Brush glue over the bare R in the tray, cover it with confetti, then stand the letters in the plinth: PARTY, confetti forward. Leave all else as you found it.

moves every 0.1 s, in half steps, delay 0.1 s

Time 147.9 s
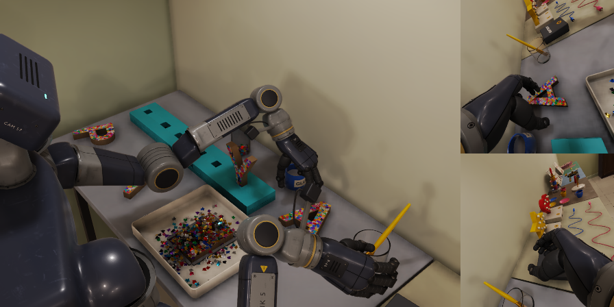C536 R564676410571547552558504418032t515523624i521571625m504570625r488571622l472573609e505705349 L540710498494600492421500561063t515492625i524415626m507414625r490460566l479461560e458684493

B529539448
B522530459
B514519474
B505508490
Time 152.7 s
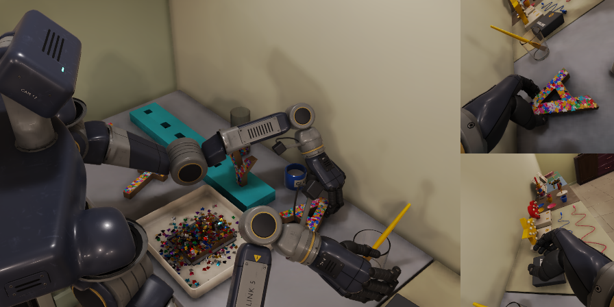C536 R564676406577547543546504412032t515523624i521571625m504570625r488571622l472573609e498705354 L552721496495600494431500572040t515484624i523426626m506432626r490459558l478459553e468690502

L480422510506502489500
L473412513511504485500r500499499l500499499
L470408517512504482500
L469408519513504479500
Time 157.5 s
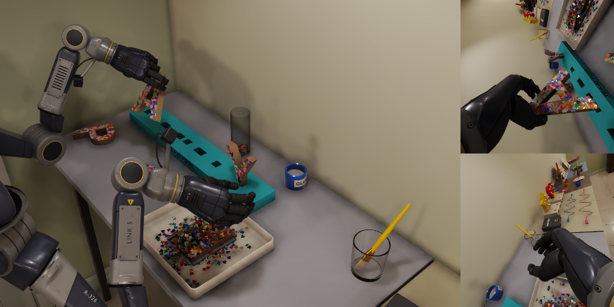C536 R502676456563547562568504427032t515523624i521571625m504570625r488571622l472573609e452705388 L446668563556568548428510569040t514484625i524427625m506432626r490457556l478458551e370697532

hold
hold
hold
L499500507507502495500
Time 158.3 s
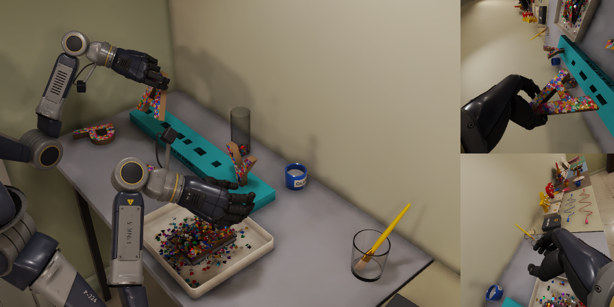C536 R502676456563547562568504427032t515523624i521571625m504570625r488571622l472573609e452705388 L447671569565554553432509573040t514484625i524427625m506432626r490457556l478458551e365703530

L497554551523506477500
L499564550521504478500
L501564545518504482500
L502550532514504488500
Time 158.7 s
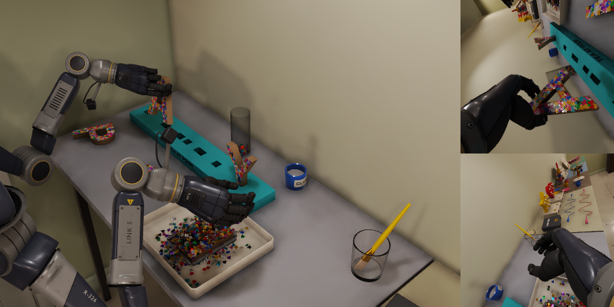C536 R502676456563547562568504427032t515523624i521571625m504570625r488571622l472573609e452705388 L447684580574535558436508577040t514484625i524427625m506432626r490457556l478458551e358712525

L501532519510502492500
L499514507505500496500
L498502501
hold
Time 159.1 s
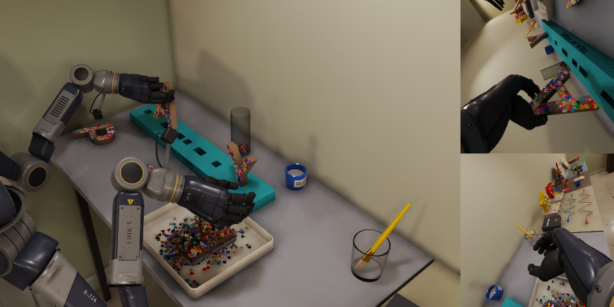C536 R502676456563547562568504427032t515523624i521571625m504570625r488571622l472573609e452705388 L448688583576529559437507578040t514484625i524427625m506432626r490457556l478458551e357713523

hold
L506510504500502500500
L515522511499502498500
L516526513499502498500
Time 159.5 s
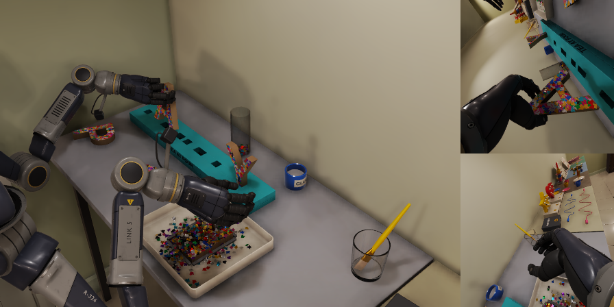C536 R502676456563547562568504427032t515523624i521571625m504570625r488571622l472573609e452705388 L450691584576529558438508578040t514484625i524427625m506432626r490457556l478458551e358713524

L513526510499502498500
L507522506
L501518502
L498512501
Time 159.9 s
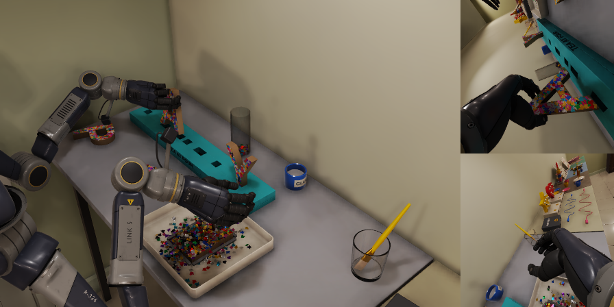C536 R502676456563547562568504427032t515523624i521571625m504570625r488571622l472573609e452705388 L452696586577529557439508579040t514484625i524427625m506432626r490457556l478458551e358713523

L499508503
L497504503502500499500t503484497i499509498m500506498
L496502500505500496500
L490504491511500491500
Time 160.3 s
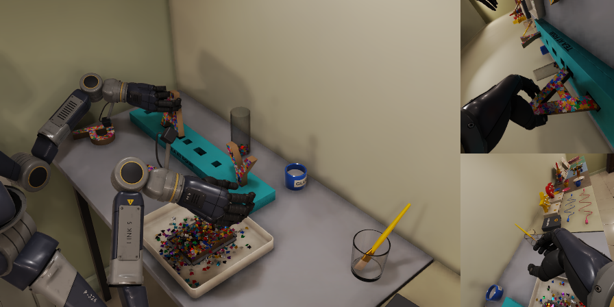C536 R502676456563547562568504427032t515523624i521571625m504570625r488571622l472573609e452705388 L452698587577527557439508579040t515484624i524427625m506432626r490457556l478458551e357714523

L487508484519500488500
L488508481519500488500
L491508482517500489500
L492510486512500493500
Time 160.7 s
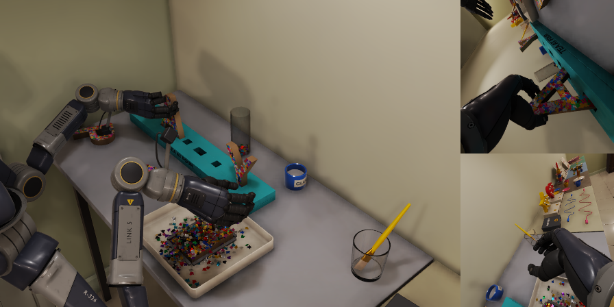C536 R502676456563547562568504427032t515523624i521571625m504570625r488571622l472573609e452705388 L449699583579512560439502579040t515484624i524427625m506432626r490457556l478458551e354719516

L494514492507500495500
L498518494
L498518496500500500500
L497510499
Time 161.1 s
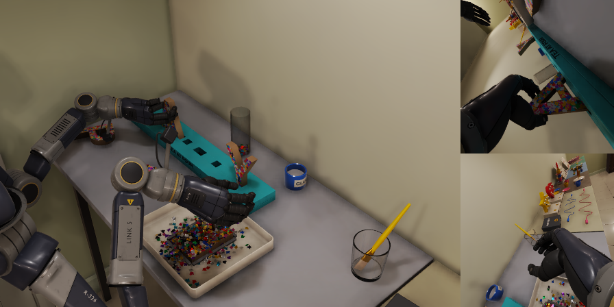C536 R502676456563547562568504427032t515523624i521571625m504570625r488571622l472573609e452705388 L449703582579508561439501579040t515484624i524427625m506432626r490457556l478458551e353721514

hold
hold
Lt501492499i499504499m500503499
Lt501500500i500501500m500501500
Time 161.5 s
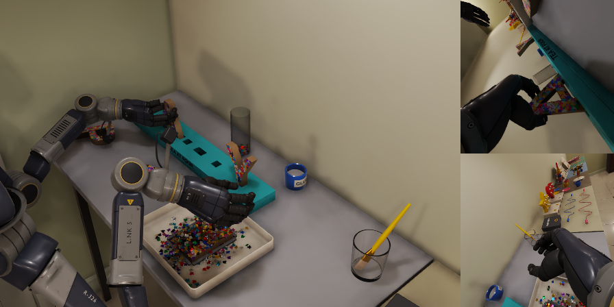C536 R502676456563547562568504427032t515523624i521571625m504570625r488571622l472573609e452705388 L449703582579508561439501579040t514484624i524427625m506432626r490457556l478458551e353721514

Lt500502500i500498500m500499500
Lt500503500i500497500m500497500
Lt501503500i500496500m500496500
Lt501507500i500492500m500487500r500501502l500501501
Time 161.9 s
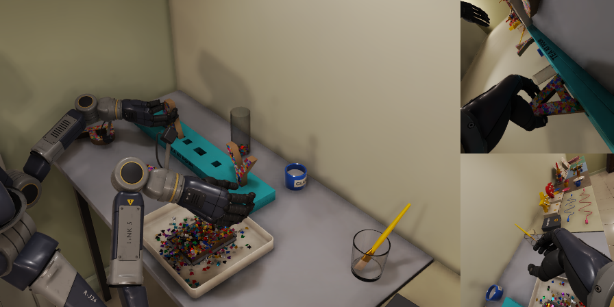C536 R502676456563547562568504427032t515523624i521571625m504570625r488571622l472573609e452705388 L449703582579509561439501579047t514488624i523423625m506429626r490457556l478458551e353721514

Lm500486500r500500504l501502505
Lt501502500m500490499r500502506l500501503
Li500498500r500501503l501502504
Lt500498500r500503504l501502503
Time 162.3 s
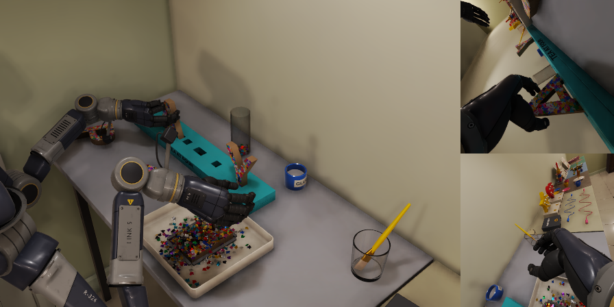C536 R502676456563547562568504427032t515523624i521571625m504570625r488571622l472573609e452705388 L449703582579509561439501579061t515492624i524417625m506416625r490459561l478460555e352721514

R505502496 L493496494r500502503
R514510492 L480492484t500499500r500501503l501500502
R531522485 L465490469r500500502
R551532477 L456486451499500503500l500500501
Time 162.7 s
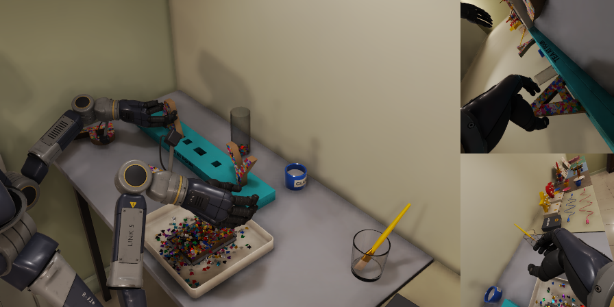C536 R506679455563547561568504427032t515523624i521571625m504570625r488571622l472573609e449707386 L445702579579509561439501579060t515491624i524416625m506416625r490460565l479461558e350723511

R566542471e467518468 L469486431494500507500t500508500i500491500m500491500r500499502l500500501
R573548468e469514467 L499494414487500516500t500516500i500483500m500483500l500500501
R577550466e474512474 L522500402483500522500t500521499i500480499m500479500
R579550465e482508482 L531502398483498522500
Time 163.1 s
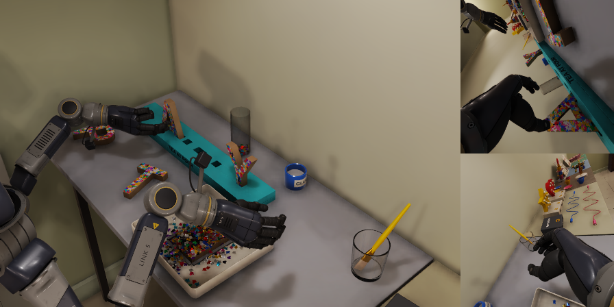C536 R522689448563547562568504427032t515523624i521571625m504570625r488571622l472573609e443710380 L444701561577522560439501579090t515505624i524400626m506401625r490460566l479461559e346726504

R575548467e488504486 L533502397481498523500i500494499
R569544469e494500490 L531502398481500523500
R555536475e500496494 L530502401481500523500
R538524482 L530504401481500523500
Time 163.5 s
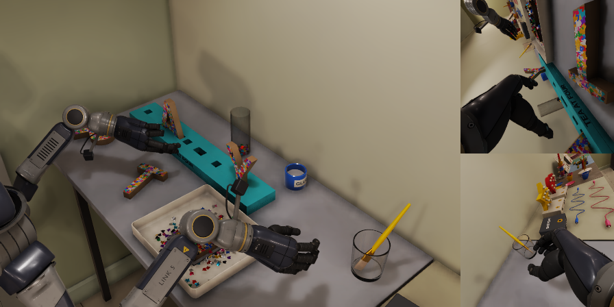C536 R538699441563547562568504427032t515523624i521571625m504570625r488571622l472573609e441711377 L451703538571543556438500578096t515513623i524394624m506394625r490459566l479461559e350726501

R521512489 L532502400481500523500
L532502400481498523500
L530502401479498524500
R496498502 L530502401479500524500
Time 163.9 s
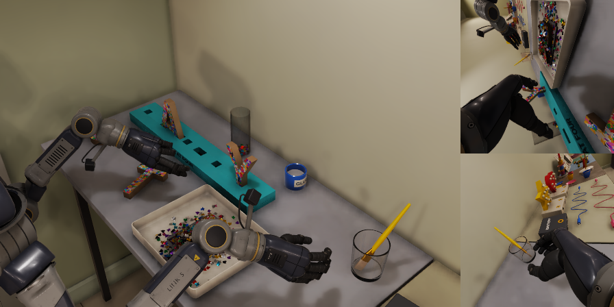C536 R541701440563547562568504427032t515523624i521571625m504570625r488571622l472573609e441710377 L458704515560563549437500578096t515513623i524394624m506394625r490459566l479461559e359722501

L532502400481500521500
L532504400481500521500
L530504401481500523500
L530504401481500523500e557466470
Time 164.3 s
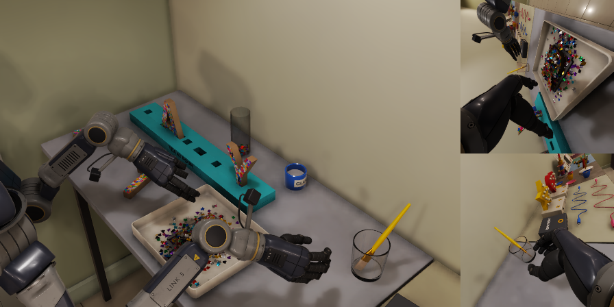C536 R541701440563547562568504427032t515523624i521571625m504570625r488571622l472573609e441711377 L466706493548579539437500577096t515513623i524394624m506394625r490459566l479461559e372716498

L532504405481500523500
L530502410482498520500
L525502425487498516500
L515502446489500511500
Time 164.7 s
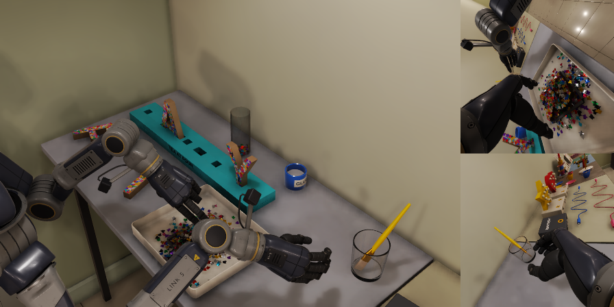C536 R541701440563547562568504427032t515523624i521571625m504570625r488571622l472573609e441710377 L472708473534590529436499577096t515513623i524394624m506394625r490459566l479461559e382708491

L507500469493502505500
L502498490496500502500
L497498499
hold
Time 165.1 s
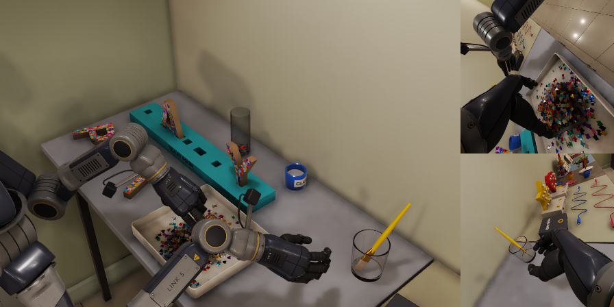C536 R541701440563547562568504427032t515523624i521571625m504570625r488571622l472573609e441710377 L473708469531591526436500577096t515513623i524394624m506394625r490459566l479461559e384707490

hold
hold
hold
L499498503
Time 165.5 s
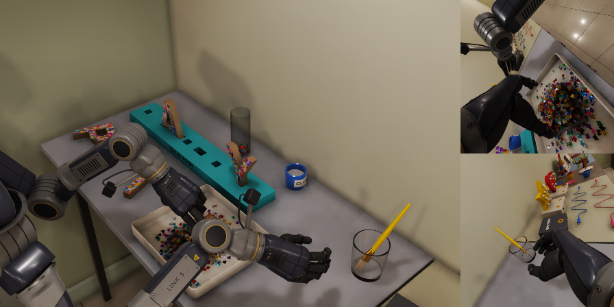C536 R541701440563547562568504427032t515523624i521571625m504570625r488571622l472573609e441710377 L473708469531591526436500577096t515513623i524394624m506394625r490459566l479461559e384707490

R496496502
L496498502
hold
hold
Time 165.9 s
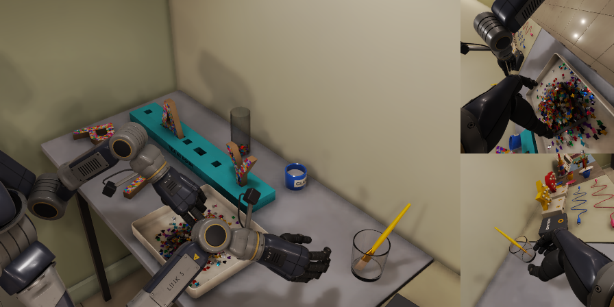C536 R541701440563547562568504427032t515523624i521571625m504570625r488571622l472573609e441710377 L473708469531591526436500577096t515513623i524394624m506394625r490459566l479461559e384707490

L497514499
L497530499
L498544501
L496552502
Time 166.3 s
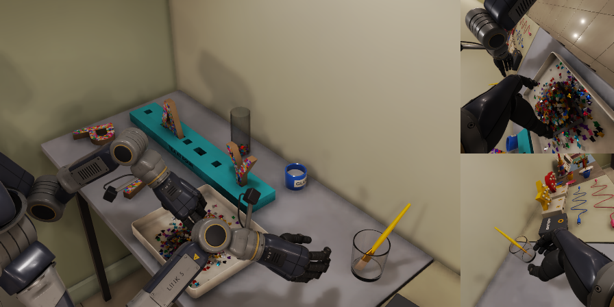C536 R541701440563547562568504427032t515523624i521571625m504570625r488571622l472573609e441710377 L473714469531591526436500577096t515513623i524394624m506394625r490459566l479461559e381709490

L496548500
L497538499502500499500
L498530501
L498524501
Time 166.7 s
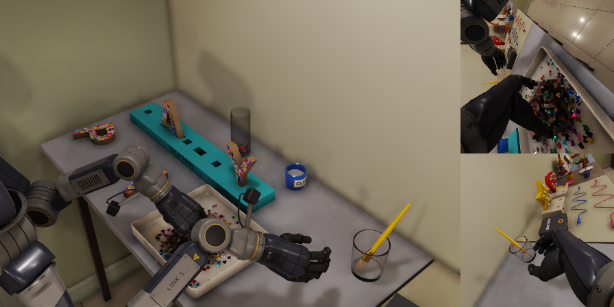C536 R541701440563547562568504427032t515523624i521571625m504570625r488571622l472573609e441710377 L473723469531591527436500577096t515513623i524394624m506394625r490459566l479461559e377713490

L498512501
hold
hold
Lt500491501i500504501m500505500
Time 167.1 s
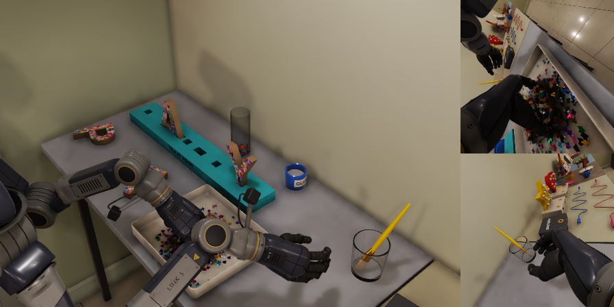C536 R541701440563547562568504427032t515523624i521571625m504570625r488571622l472573609e441710377 L473725469531591527436500577096t515513623i524394624m506394625r490459566l479461559e377714490

Lt500490501i500505501m500506500
Lt500491501i500505501m500506500
Lt500493500i500501500m500506500
Lt500499500m500506500
